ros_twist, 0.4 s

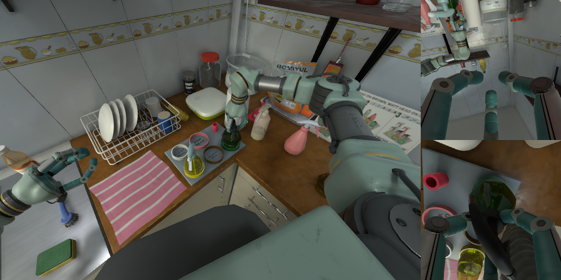R 561 -338 142, 3 1 -100, -100 -9 -3, 32, tips 0 -25 147, 21 11 146, -21 12 146. L 474 197 298, 50 -87 0, 80 46 -38, 26, tips 0 21 146, 18 -11 147, -18 -10 146. Base. Head -22 49. Camera 97 -29 671, 61 -25 -75, -38 -92 0

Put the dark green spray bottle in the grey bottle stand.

right_twist: {linear: {x: 0.001, y: 0.000, z: -0.001}, angular: {x: 0.00, y: 0.00, z: 0.00}}
right_gripper: {position: 0.044}
right_thumb: {thumb_x: 0.000, thumb_y: -0.029, thumb_z: 0.004}
right_index: {index_x: 0.027, index_y: 0.017, index_z: 0.004}
right_middle: {middle_x: -0.030, middle_y: 0.020, middle_z: 0.007}
left_twist: {linear: {x: 0.002, y: 0.000, z: -0.001}, angular: {x: 0.00, y: 0.00, z: 0.00}}
left_gripper: {position: 0.026}
left_thumb: {thumb_x: 0.000, thumb_y: 0.000, thumb_z: 0.000}
left_index: {index_x: 0.000, index_y: 0.000, index_z: 0.000}
left_middle: {middle_x: 0.000, middle_y: 0.000, middle_z: 0.000}
cmd_vel: {linear: {x: 0.000, y: 0.000}, angular: {z: 0.000}}
head: {pan: 0.00, tilt: 0.00}
